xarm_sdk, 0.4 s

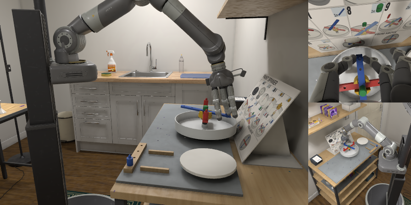R 671 -396 130, 18 -21 -96, -67 -74 4, 14, tips 0 -19 174, 30 94 176, 0 17 177, -30 95 176. Base. Camera 33 -1181 416, 34 91 -25, 93 -36 -2
arm.set_servo_cartesian([671.1, -396.2, 130.2, 177.7, -16.0, -41.7])
arm.set_gripper_position(76)
arm.move_thumb(0.0, -19.4, 174.4)
arm.move_index(30.3, 94.4, 175.8)
arm.move_middle(0.0, 17.5, 177.4)
arm.move_ring(-30.3, 94.7, 176.5)
base.move(0.0, 0.0, 0.0)

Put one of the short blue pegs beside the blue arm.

arm.set_servo_cartesian([668.4, -394.6, 141.1, 178.7, -22.4, -41.9])
arm.set_gripper_position(1)
arm.move_thumb(0.0, 1.7, 165.0)
arm.move_index(30.3, 94.5, 175.8)
arm.move_middle(0.0, -14.7, 161.9)
arm.move_ring(-30.3, 94.4, 176.7)
